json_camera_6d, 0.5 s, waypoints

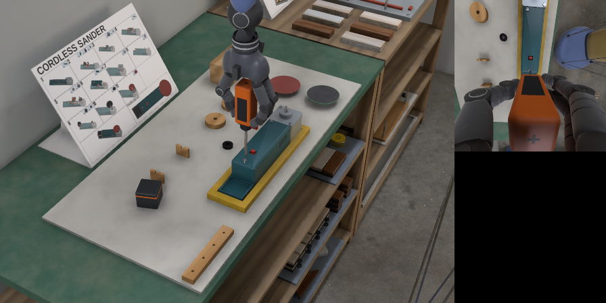R 44 -91 1574, 2 77 64, 87 30 -40, 35, tips 0 -28 176, 15 29 178, -15 30 177. Base. Camera 1158, 0 -77 -63
{"arm": {"position": [0.044, -0.091, 1.574], "rotation": [0.500, -0.559, 0.661, 0.866, 0.302, -0.399], "gripper": 0.035, "thumb": [0.000, -0.028, 0.176], "index": [0.015, 0.029, 0.178], "middle": [-0.015, 0.030, 0.177]}, "base": [0.000, 0.000, 0.000]}

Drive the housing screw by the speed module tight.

{"arm": {"position": [0.043, -0.086, 1.578], "rotation": [0.508, -0.553, 0.661, 0.861, 0.310, -0.402], "gripper": 0.020, "thumb": [0.000, 0.006, 0.161], "index": [0.015, 0.001, 0.167], "middle": [-0.015, 0.003, 0.168]}, "base": [0.000, 0.000, 0.000]}
